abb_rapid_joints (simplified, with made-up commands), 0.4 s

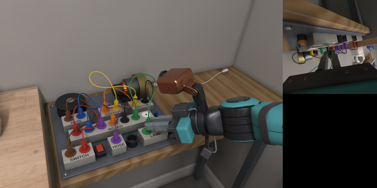R joints -21 -21 142 92 31 -109, 475 282 60, 51 74 -43, -83 56 0, 13. Camera 52 408 461, 80 -18 -57, -18 -98 5
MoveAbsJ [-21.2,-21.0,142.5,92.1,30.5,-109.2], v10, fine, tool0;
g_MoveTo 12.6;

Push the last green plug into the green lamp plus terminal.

MoveAbsJ [-21.5,-20.5,142.4,92.9,30.4,-109.9], v10, fine, tool0;
g_MoveTo 0.0;
